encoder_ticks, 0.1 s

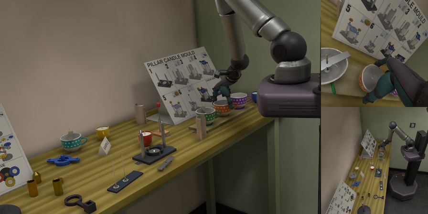R joints 27 48 -27 122 141 32 -139, 362 -314 68, -1 0 -100, 78 -63 0, 96, tips 15 -12 123, 23 102 125, 6 107 126, -10 41 63, -21 40 56. Torso joints 797. Base. Camera -2 1327 590, 36 -89 -29, -93 -35 -10
2356,2593,1743,3441,3656,2415,462,96,15,-12,123,23,102,125,6,107,126,-10,41,63,-21,40,56,797,0,0,2048

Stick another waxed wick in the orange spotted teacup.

2357,2573,1743,3445,3640,2403,470,96,15,-12,123,24,106,124,7,107,126,-10,40,66,-21,39,58,797,0,0,2048
